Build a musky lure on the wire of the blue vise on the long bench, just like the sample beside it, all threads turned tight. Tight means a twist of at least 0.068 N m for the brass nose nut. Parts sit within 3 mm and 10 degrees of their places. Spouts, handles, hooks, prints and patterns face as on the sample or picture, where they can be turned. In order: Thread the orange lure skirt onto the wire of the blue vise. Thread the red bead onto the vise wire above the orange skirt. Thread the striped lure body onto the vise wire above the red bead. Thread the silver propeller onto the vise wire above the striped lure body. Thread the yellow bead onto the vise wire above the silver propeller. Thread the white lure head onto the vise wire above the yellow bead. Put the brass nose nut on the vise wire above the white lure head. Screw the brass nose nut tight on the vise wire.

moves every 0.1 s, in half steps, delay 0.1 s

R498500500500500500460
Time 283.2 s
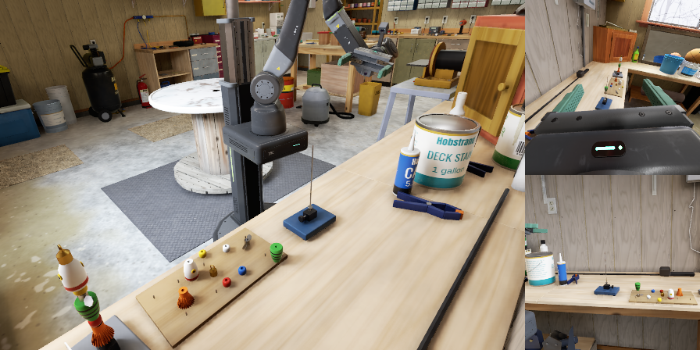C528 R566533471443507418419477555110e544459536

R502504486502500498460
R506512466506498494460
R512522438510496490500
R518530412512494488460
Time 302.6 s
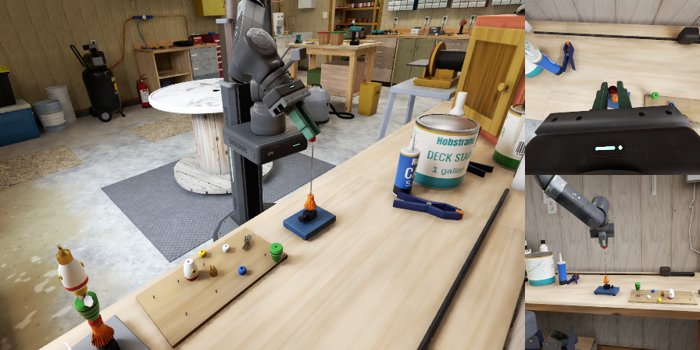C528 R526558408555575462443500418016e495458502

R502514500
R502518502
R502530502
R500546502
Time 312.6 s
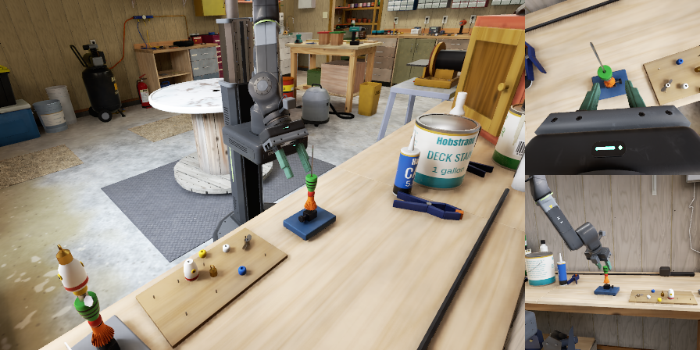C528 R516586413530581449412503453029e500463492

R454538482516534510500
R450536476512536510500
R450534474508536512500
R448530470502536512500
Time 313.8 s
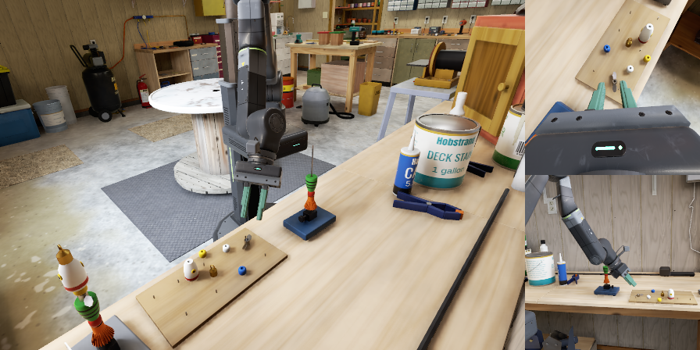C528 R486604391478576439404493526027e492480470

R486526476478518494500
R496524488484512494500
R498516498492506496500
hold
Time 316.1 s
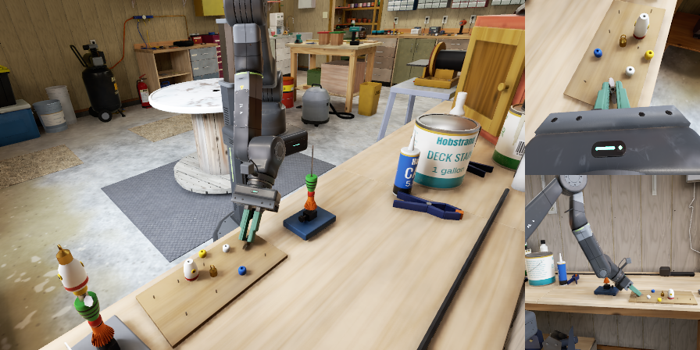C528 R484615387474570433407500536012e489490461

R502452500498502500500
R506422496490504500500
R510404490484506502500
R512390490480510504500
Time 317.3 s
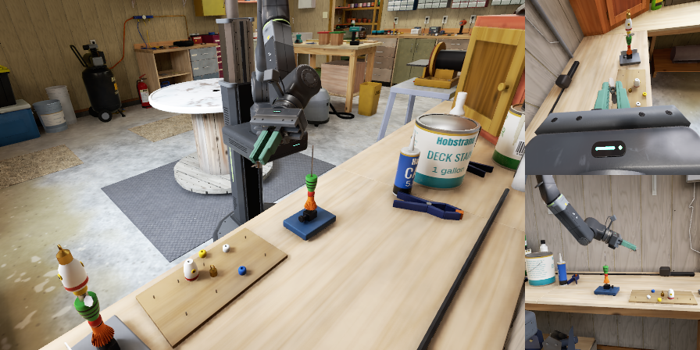C528 R495558384454544423418511556012e507466488

R572464522500526494500
R580484536508524492500
R584498552514524490500
R582510568522520490500
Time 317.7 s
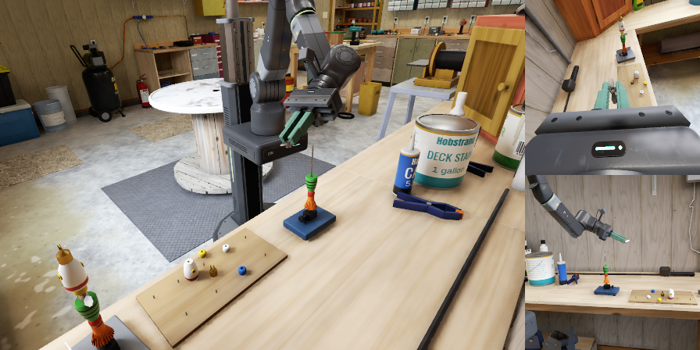C528 R513552391442550435431514572012e522465494

R578516578526518490500
R570516584526514488500
R560516582526512488500
R542512566522508492500
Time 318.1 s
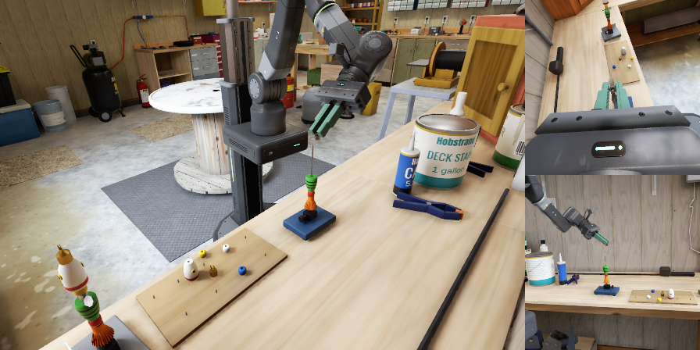C528 R529556408441565452440504580012e530463501

R526508544516504494500
R510504522
R502500508
hold
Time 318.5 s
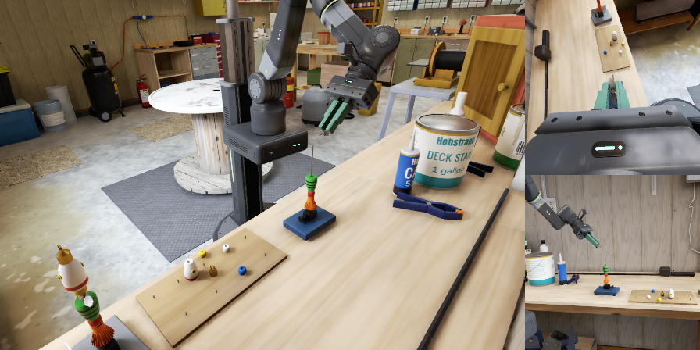C528 R533557414442570458441500581012e532463503

hold
hold
hold
R496498502
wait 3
R490500496
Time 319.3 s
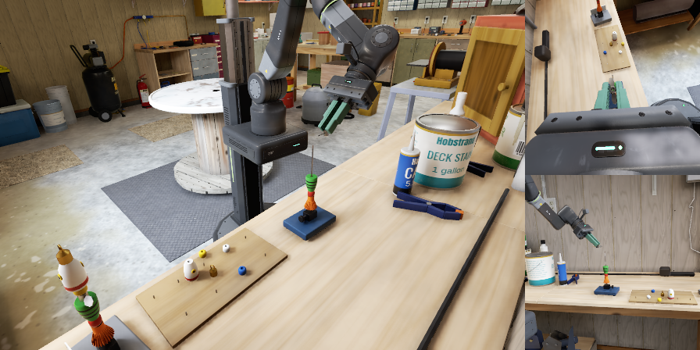C528 R532557414442570458441500581012e531463503

R482500488
R472500482
R468500480
R470502482
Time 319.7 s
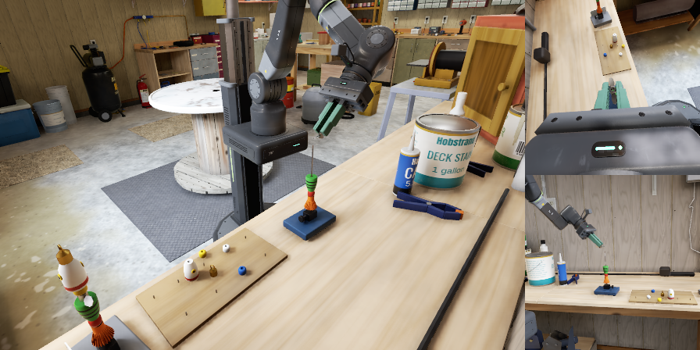C528 R528557411442570458441500581012e530463502

R476504484
R484508490
R492510498
R496514502
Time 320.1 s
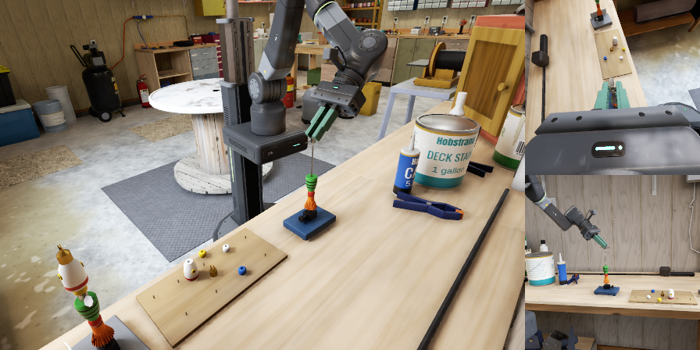C528 R524559407442570458441500581012e529464499

R498518502
R500530502
R500546502
R498564502
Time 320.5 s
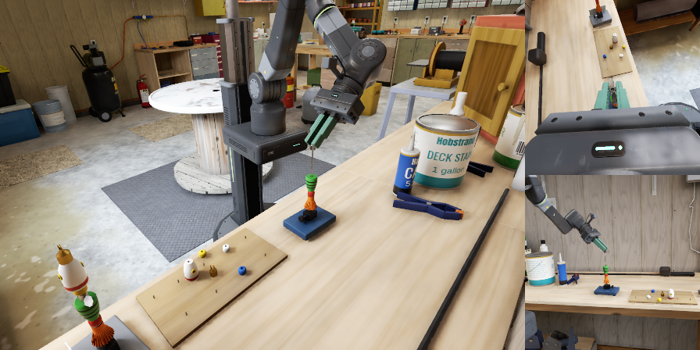C528 R524566408442569458441500581012e530466496

R498572502
R500558500
R500538502
R498524502
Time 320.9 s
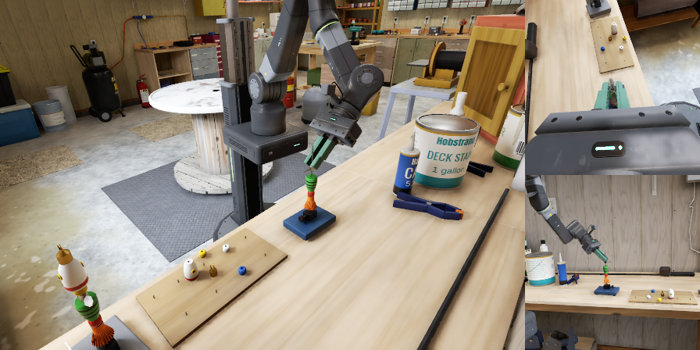C528 R524578408442569458441500581012e534471489

R498516502500500500519
R500508502
hold
R500500500
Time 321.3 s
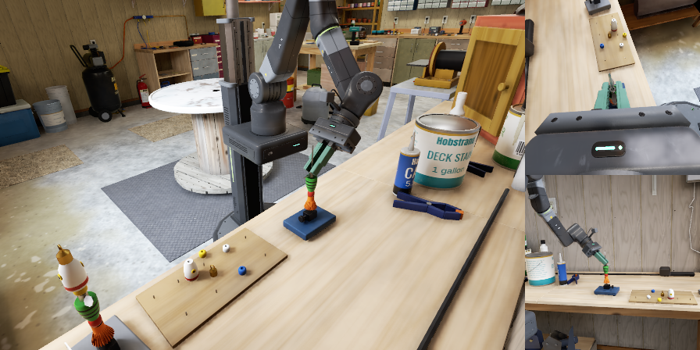C528 R524580408442569458441500581012e534472488

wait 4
R498498502
R502496504
R516488514
R534478524
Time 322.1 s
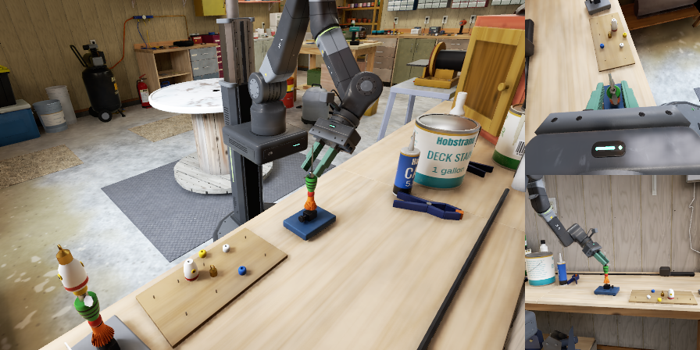C528 R524580408442570458441500581031e535472489

R554460536498500500500
R560444538494500498500
R530426508488500494500
R488416470482500490500
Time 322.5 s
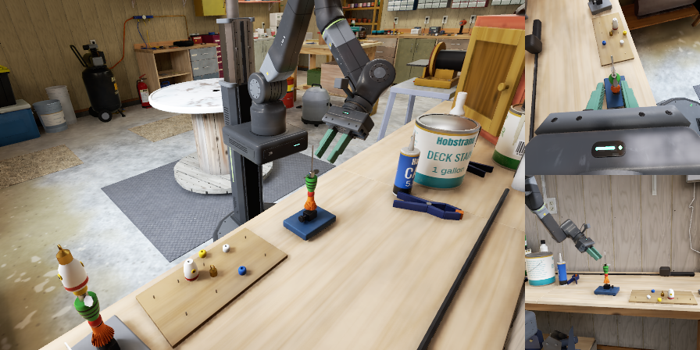C528 R535571414443569456441503581031e536467498

R454420442478500490500
R438432434478500494500
R424450430482500498500
R416468432484498502500
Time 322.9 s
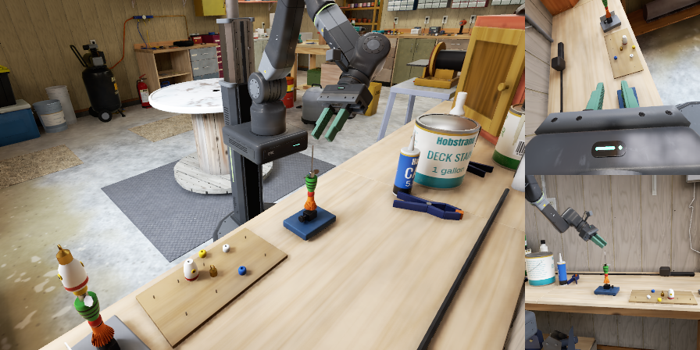C528 R525555402446565446442518579031e526463499

R410492436488498504500
R408514440494498506500
R410534446498498506500
R412548454502498506500
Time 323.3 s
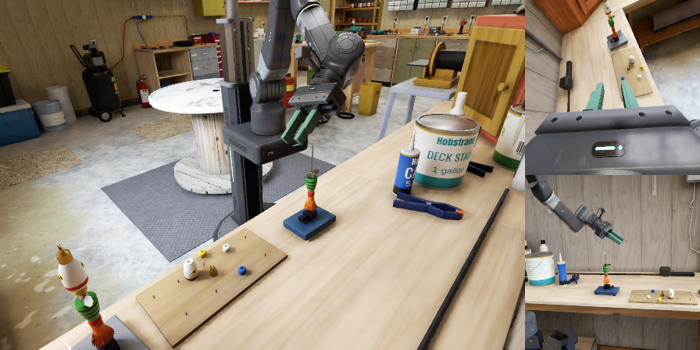C528 R506555388445560441440521577031e519466490

R414558462504500506500
R416566470506500506500
R418572478508498506500
R420574484510498504500
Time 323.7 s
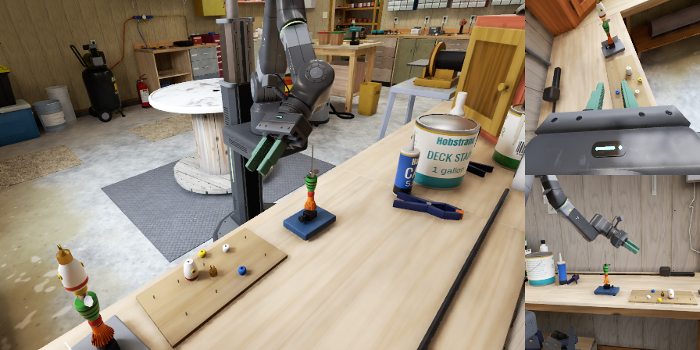C528 R490567380443559443440517578031e513471481

R422578488510500502500
R424580492510500502500
R426582498512498502500
R430584504512496500500
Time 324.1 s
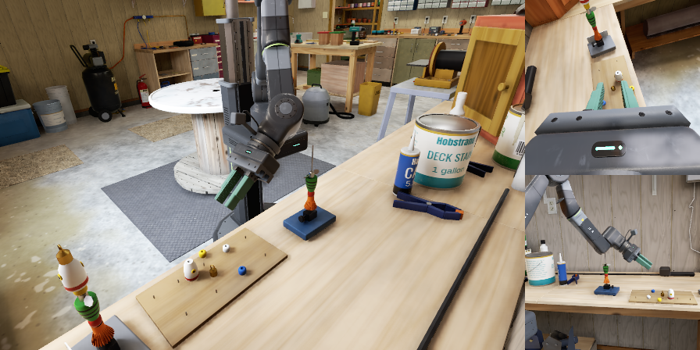C528 R473584377442562448439509579031e505480469

R438588508512496498500
R450586510512494498500
R468568508510494498500
R486546506508496498500
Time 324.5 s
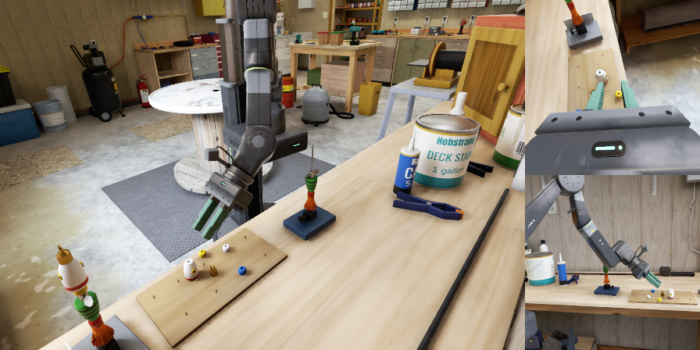C528 R459605378444568452436501577031e493492459

R496522504
hold
hold
R502498502
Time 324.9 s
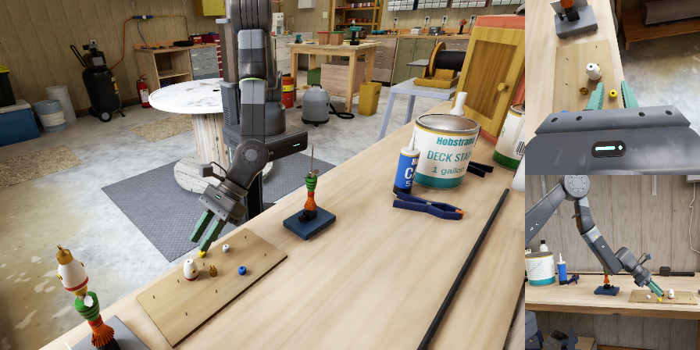C528 R458609378445570453435500576031e493494458

hold
hold
R502498504
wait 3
R502510502
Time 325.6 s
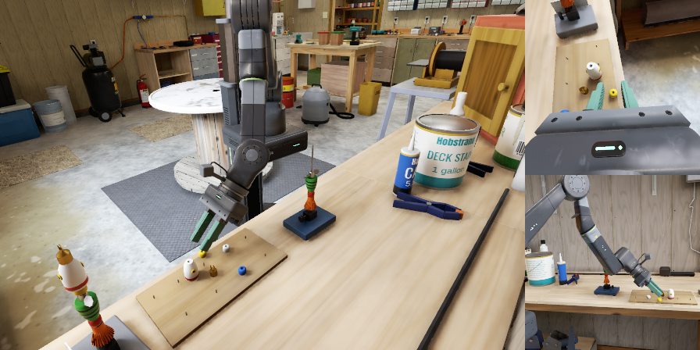C528 R458609379445570453435500576031e493494458

R502522502
R502524502
R500518502
R500510504
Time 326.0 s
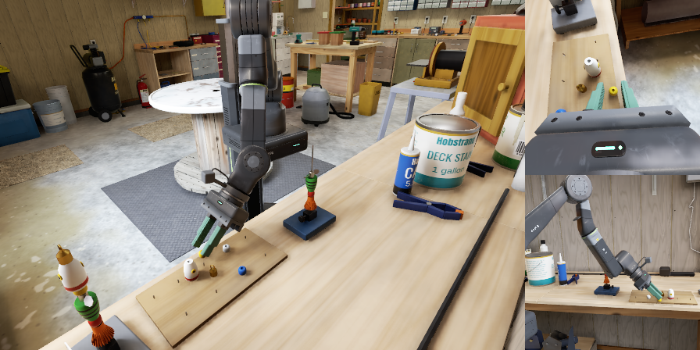C528 R458614379445570453435500576031e492497455

hold
R502498502
R502498502500498500480
hold
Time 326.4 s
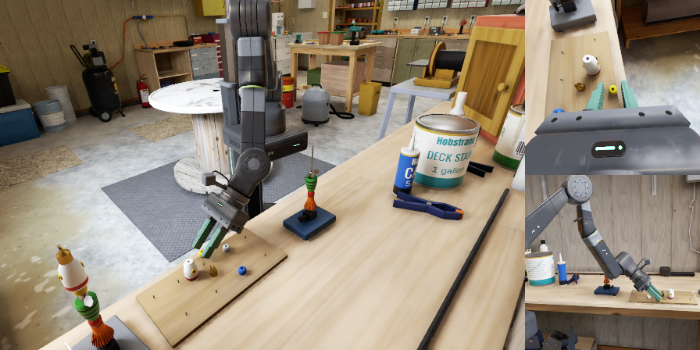C528 R458615379445570453435500576031e492498455

hold
R500498502
hold
hold
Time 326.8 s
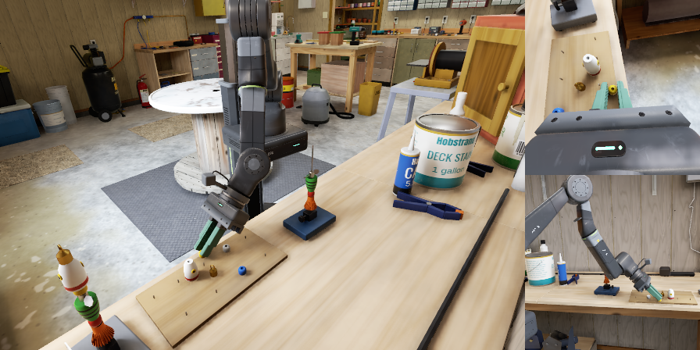C528 R458615379446570453434500575016e492498455

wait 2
R500476502
R502452502498500500500
R514424504496496500500
R530408506496492500500
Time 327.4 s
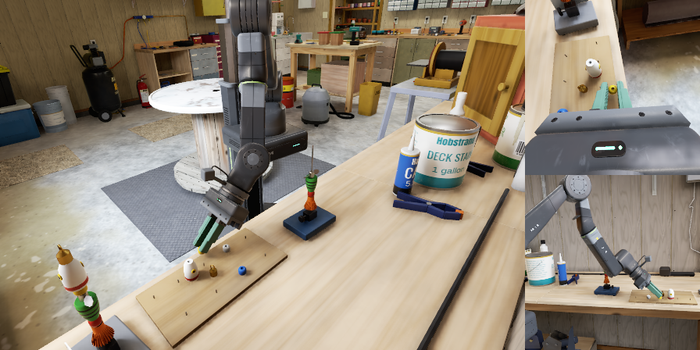C528 R459608379446569452434500575016e493491460

R552406510496488500500
R568414512498484500500
R580420516498480500500
R582424520498480500500
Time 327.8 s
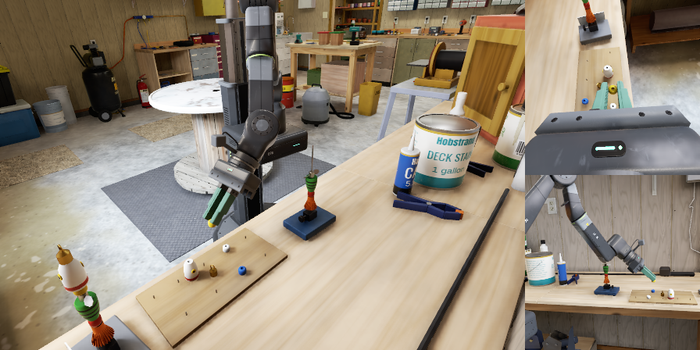C528 R470590380451568445427502568016e500478472

R584428524498478500500
R586432528500478500500
R586434534500478500500
R586436540498478500500
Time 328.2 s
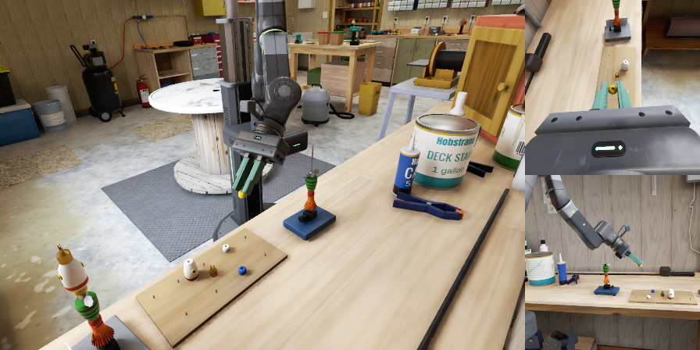C528 R489575385460568438417502556016e507468485

R584438546498476500500
R584442552500474500500
R584450558500474500500
R582456564502474500500
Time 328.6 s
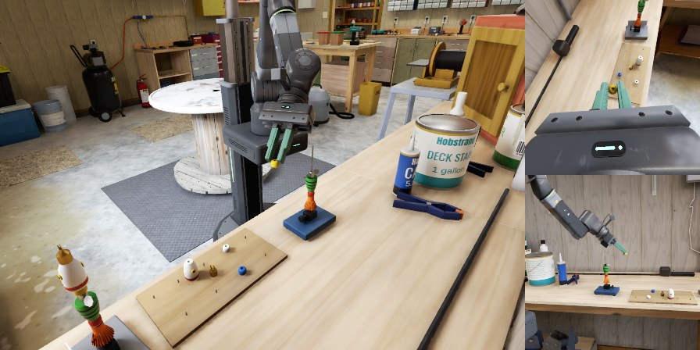C528 R504564394470567432409503542016e510461497

R578468568504474500500
R572480570504474502500
R554492558504478502500
R534498540504486502500
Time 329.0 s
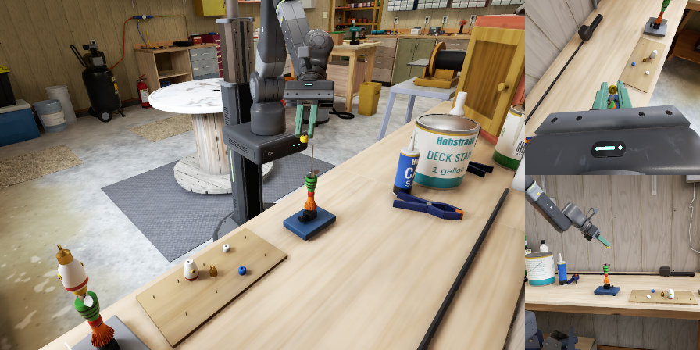C528 R523556409484568428402501522016e512454515

R516502520504492500500
hold
hold
hold
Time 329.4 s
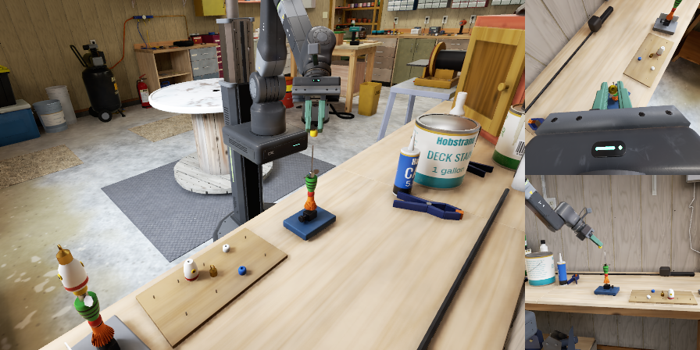C528 R526557413488570429401500517016e512454517

hold
hold
hold
R498500500
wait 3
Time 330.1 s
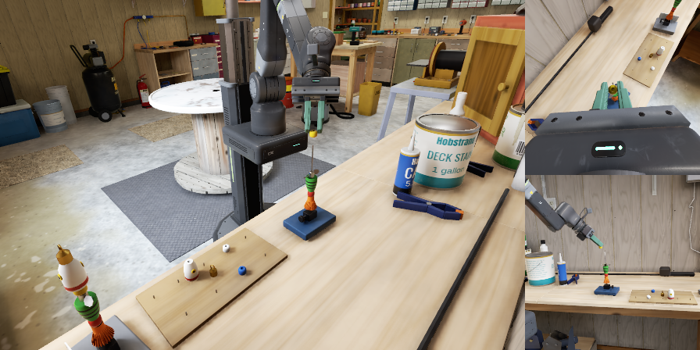C528 R526557413488570429401500517016e511454516

R498500492
R496502480
R496504476
R498506480
R500508486
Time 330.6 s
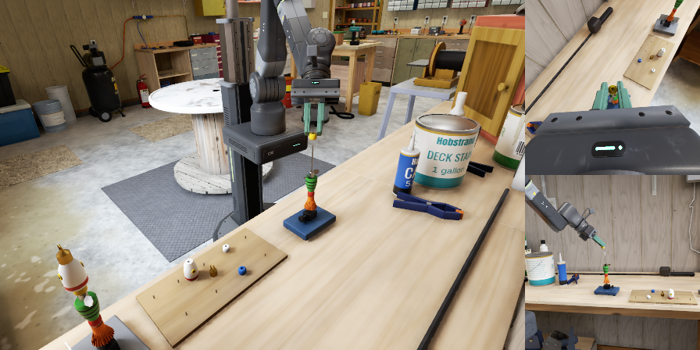C528 R525558409488570429401500517016e512455512

R500510494
R498514500
R498518502
R500530502
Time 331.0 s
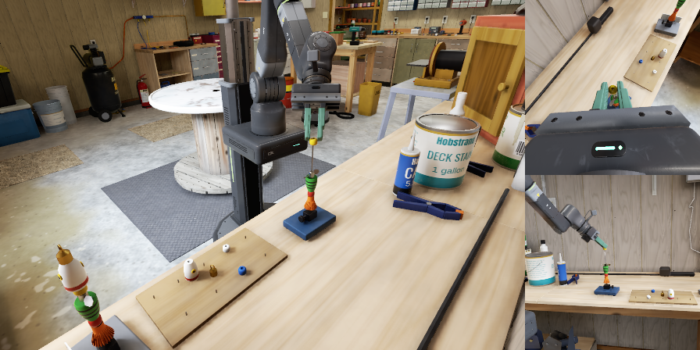C528 R525560407488570429401500517016e512456509

R500544502
R500554500
R500556502
R500546502
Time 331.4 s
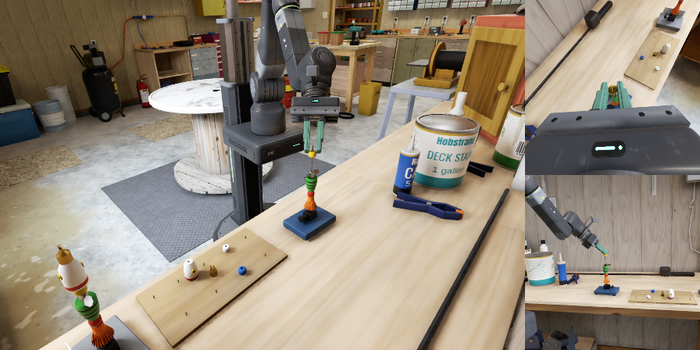C528 R525570407488570429401500517016e512459501

R500530502
R500516502
R500510502500500500519
R500506500
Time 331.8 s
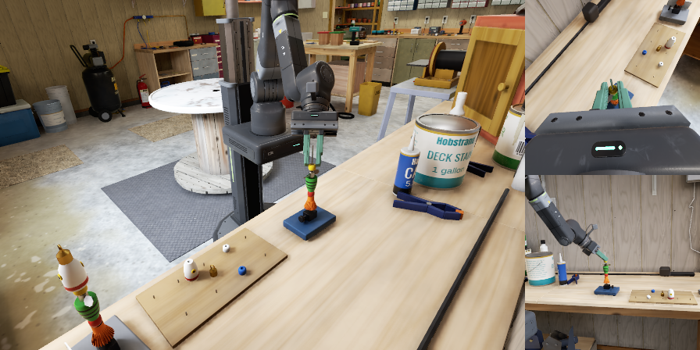C528 R525576407488570429401500517016e512461497

hold
hold
hold
hold
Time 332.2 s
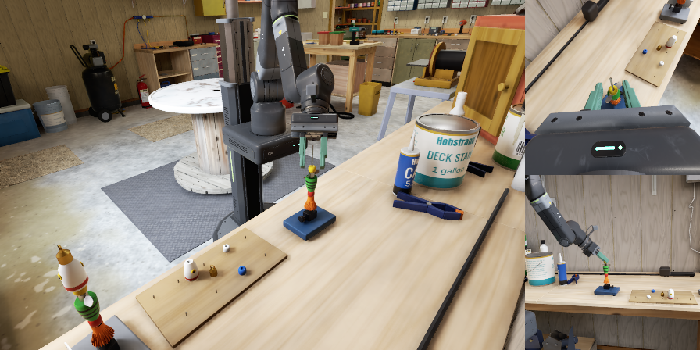C528 R525577407488570429401500517035e512462496

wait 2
R504488520
R510476542
R512460566498500500500
R508448572496502500510
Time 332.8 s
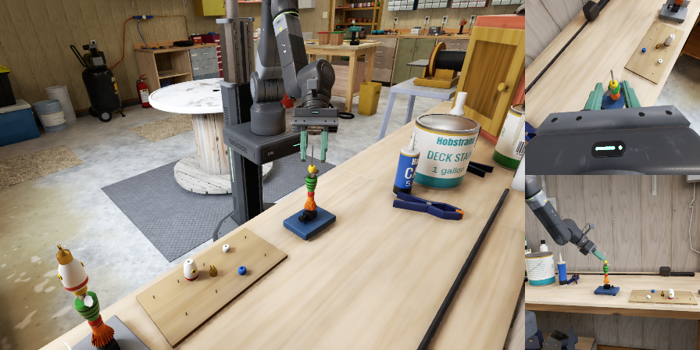C528 R527573414488569429401500517035e512458504

R492432532490506496500
R474424476486510494500
R458430436486512496500
R450444418486514498500
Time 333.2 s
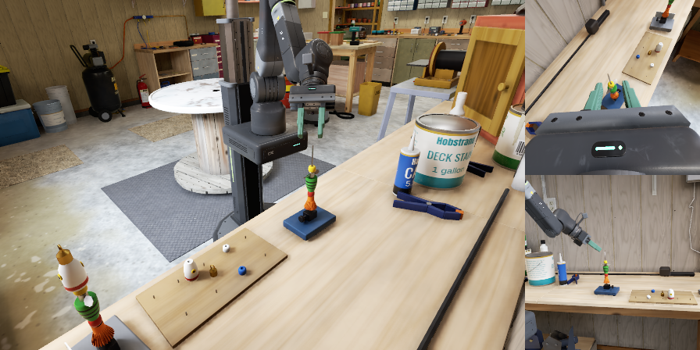C528 R522558413485563424403505523045e509454515

R442462414488514498500
R436478414492514498500
R430498416496514500500
R428514420498514502500
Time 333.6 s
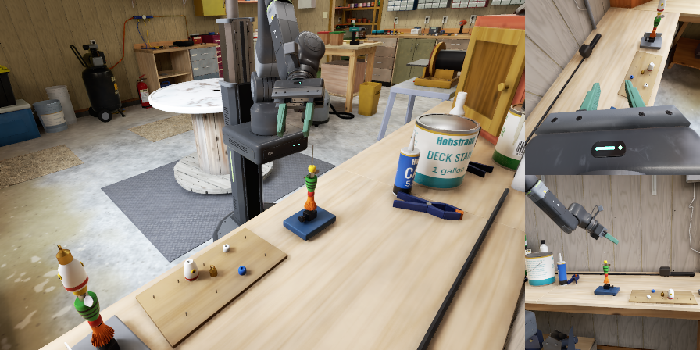C528 R509553394478559423406507532045e507457505

R426530426500514502500
R424538434502512500500
R424548440504512500500
R424554446504512502500
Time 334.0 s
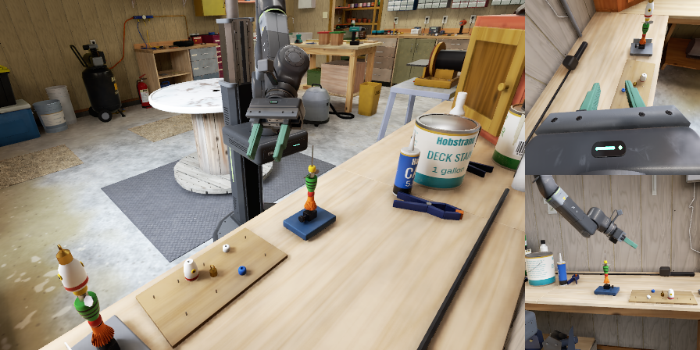C528 R492561379471561426409506541045e503465489

R424560452504512502500
R422562458504510500500
R422564462506510500500
R422566468506510500500
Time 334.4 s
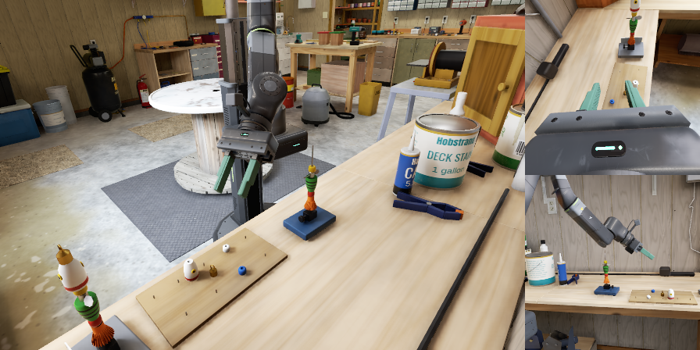C528 R478573370466563430412504547045e498472478

R424570472506510500500
R426574478506510500500
R436578484506508500500
R446578490508506500500
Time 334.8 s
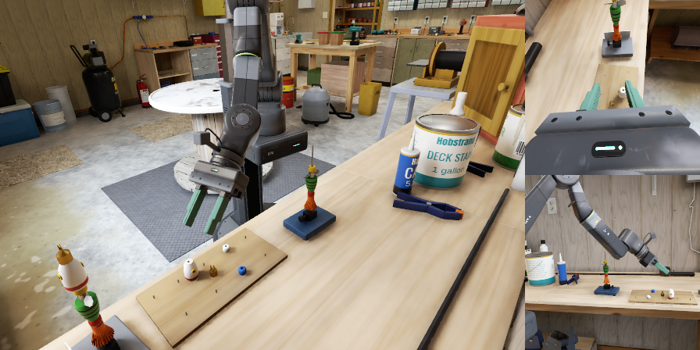C528 R460591364461567437416502554045e489487464

R464564496506504500500
R484544500504502500500
R496520502502500500500
hold
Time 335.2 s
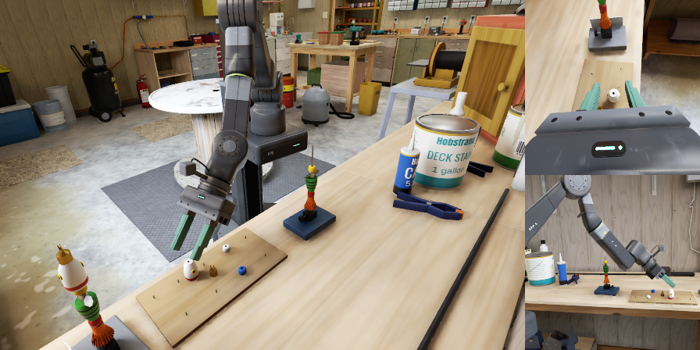C528 R455602363460569440417500556045e486494459

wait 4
R502496504
hold
hold
hold
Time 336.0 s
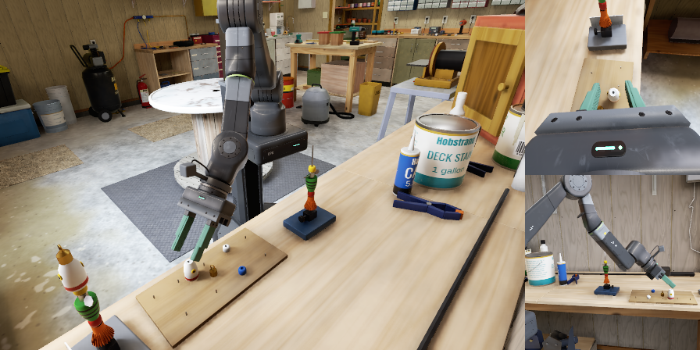C528 R455602363460569440417500556045e486494459

R500512502
R500528502
R500540504
R500544504
